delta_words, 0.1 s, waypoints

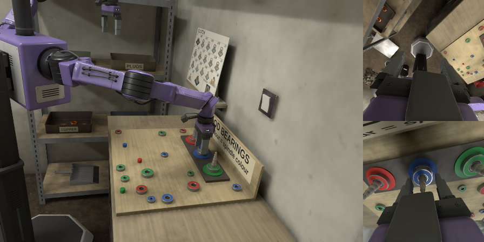R 145 559 1009, 0 100 0, 26 0 -96, 59. L -348 165 1440, 0 100 0, 78 0 -63, 94. Base. Camera 1481, 4 40 91, 99 -11 0

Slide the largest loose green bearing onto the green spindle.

R left 89 up 11 near 52 tipaway 0 open 1 L near 1 tipaway 0 B500500500
